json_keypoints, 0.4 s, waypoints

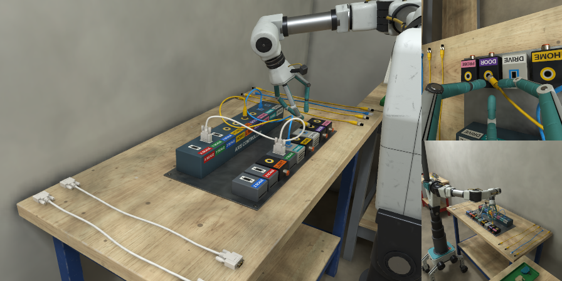R 415 -528 99, -29 -43 -85, 49 70 -52, 25, tips 0 -18 199, 16 10 200, -16 9 200. Base. Camera -22 609 532, 53 -74 -41, -82 -58 0
{"arm": {"points": [450.5, -476.1, 201.4, 404.3, -543.4, 110.6, 426.1, -512.3, 87.4], "thumb": [0.0, -18.5, 199.5], "index": [16.2, 9.6, 199.8], "middle": [-16.2, 9.4, 199.9]}, "base": [0.0, 0.0, 0.000]}

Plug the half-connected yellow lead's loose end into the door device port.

{"arm": {"points": [440.6, -491.8, 169.2, 394.1, -559.2, 78.6, 416.0, -527.8, 55.2], "thumb": [0.0, -18.7, 199.5], "index": [16.5, 9.8, 199.8], "middle": [-16.4, 9.6, 199.9]}, "base": [0.1, 0.1, 0.000]}
